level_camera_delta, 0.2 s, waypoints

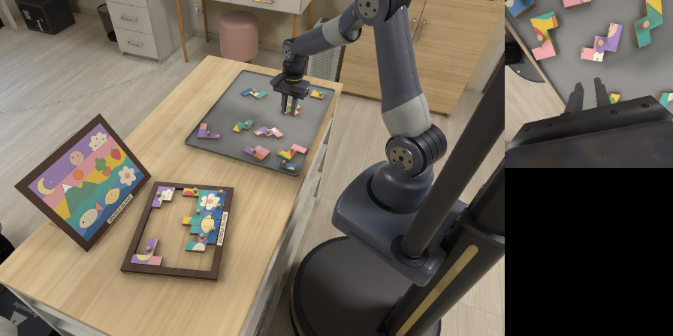R 124 756 996, -4 100 -7, -87 0 50, 23. Base. Camera 1645, 0 72 69, 100 0 0

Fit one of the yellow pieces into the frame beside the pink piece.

R540500550502494499500 B500500500
